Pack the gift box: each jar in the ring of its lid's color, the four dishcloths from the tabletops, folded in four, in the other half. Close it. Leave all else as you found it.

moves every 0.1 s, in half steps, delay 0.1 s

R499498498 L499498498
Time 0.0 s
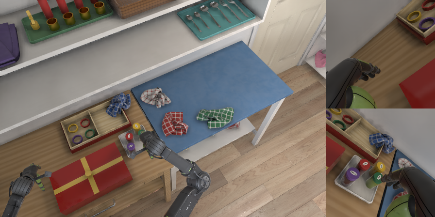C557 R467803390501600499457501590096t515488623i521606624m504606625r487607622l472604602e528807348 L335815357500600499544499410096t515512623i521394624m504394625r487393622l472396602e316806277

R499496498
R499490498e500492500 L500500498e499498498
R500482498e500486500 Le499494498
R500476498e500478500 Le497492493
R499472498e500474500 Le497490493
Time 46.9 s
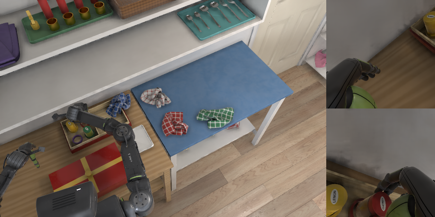C557 R369826452500600500481500598035t515521624i524570625m506571625r490543556l478542551e443776393 L321815386500600499544499410096t515512623i521394624m504394625r487393622l472396602e297794302

hold
hold
R500500498
R500506498
R502510500
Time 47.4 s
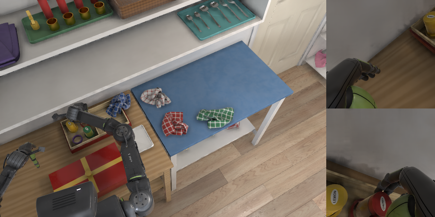C557 R369827452500600500481500598035t515521624i524570625m506571625r490543556l478542551e443776393 L321815386500600499544499410096t515512623i521394624m504394625r487393622l472396602e297794302

R502510500
R502508499
R503508497
R502508499
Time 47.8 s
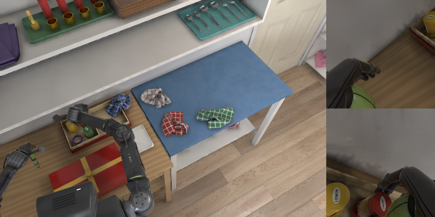C557 R369829452500600500481500598035t515521624i524570625m506571625r490543556l478542551e443777393 L321815386500600499544499410096t515512623i521394624m504394625r487393622l472396602e297794302

R502508499
R502506499
R502508499
R502508499
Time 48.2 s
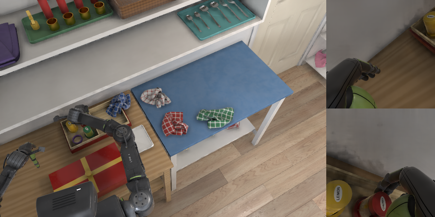C557 R369832452500600500481500598035t515521624i524570625m506571625r490543556l478542551e443778393 L321815386500600499544499410096t515512623i521394624m504394625r487393622l472396602e297794302

R502508499
R502508499
R502508499
R502496499
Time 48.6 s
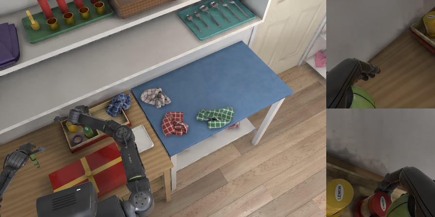C557 R369833453500600501481499598035t514521624i524570625m506571625r490543556l478542551e442779393 L321815386500600499544499410096t515512623i521394624m504394625r487393622l472396602e297794302

hold
Rt503523494m500489496
hold
hold
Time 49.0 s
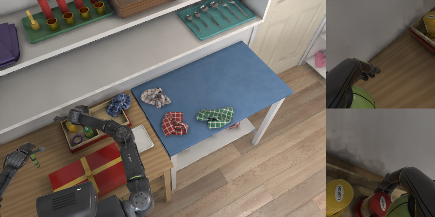C557 R368833453500600500481500598035t514521624i524570625m506571625r490543556l478542551e442779393 L321815386500600499544499410096t515512623i521394624m504394625r487393622l472396602e297794302

hold
R502498499t501514497i499493498m500493498
Rt500502500i500499500m500499500
Rt500498500i500502500m500502500
Rt500497500i500504500m500504500
Rt500493500i500509500m500508500r500499501l500499501
Rt500487500i499514500m500514500r500500503l500500503
Rt500491500i499511500m500510500r500499504l500499504
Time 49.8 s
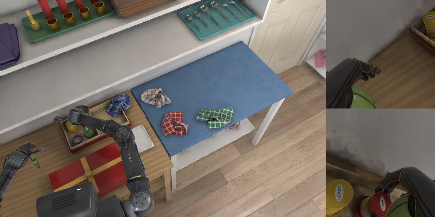C557 R369833453500600500481500598044t515517624i524575625m506575625r490543556l478542551e442779393 L321815386500600499544499410096t515512623i521394624m504394625r487393622l472396602e297794302

Rr500499503l501498506
Ri500501500r500497504
Rt500501500r500498504l500499502
Rl500500502
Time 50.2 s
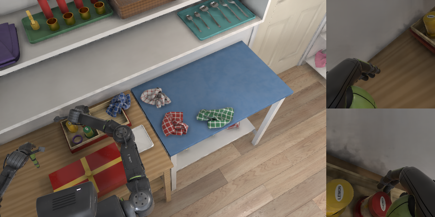C557 R369833453500600500481500598063t515508624i524585625m506585625r490541561l478540557e442779393 L321815386500600499544499410096t515512623i521394624m504394625r487393622l472396602e297794302

Rr500500502
Rr500500502
Rr500500502
hold
Rl501499501
hold
R504492499
